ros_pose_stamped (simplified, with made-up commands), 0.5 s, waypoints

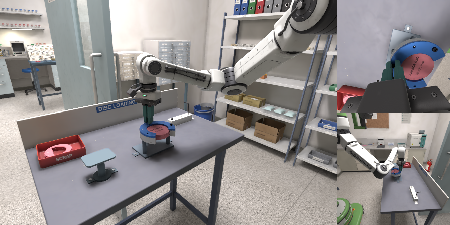R 799 162 119, 0 0 -100, -92 -40 0, 8. Base. Camera 179 586 441, 71 -61 -36, -65 -76 2
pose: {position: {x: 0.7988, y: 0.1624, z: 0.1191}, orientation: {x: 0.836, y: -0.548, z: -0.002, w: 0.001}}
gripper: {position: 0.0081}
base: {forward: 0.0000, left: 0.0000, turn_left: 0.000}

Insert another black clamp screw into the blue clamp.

pose: {position: {x: 0.7991, y: 0.1629, z: 0.1187}, orientation: {x: 0.718, y: -0.696, z: -0.002, w: -0.001}}
gripper: {position: 0.0231}
base: {forward: 0.0001, left: 0.0001, turn_left: 0.000}
